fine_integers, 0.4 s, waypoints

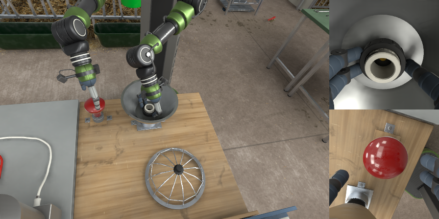R 614 -75 142, 0 0 -100, -67 -74 0, 93, tips 0 -56 145, 12 54 147, -12 55 147. L 549 135 75, -1 0 -100, 55 84 -1, 50, tips 0 33 145, 12 -35 147, -12 -33 147. Base. Camera 1019 250 715, -61 -7 -79, -26 96 12
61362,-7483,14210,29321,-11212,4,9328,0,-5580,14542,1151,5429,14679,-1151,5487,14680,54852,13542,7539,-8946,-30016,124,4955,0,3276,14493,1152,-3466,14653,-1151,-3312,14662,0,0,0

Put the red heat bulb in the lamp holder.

61364,-7459,14216,29317,-11210,-3,9398,0,-5650,14591,1152,5467,14675,-1152,5526,14675,54764,13675,7565,-17568,-26032,29,3512,0,2295,14301,1152,-2425,14514,-1151,-2537,14545,-16,11,6
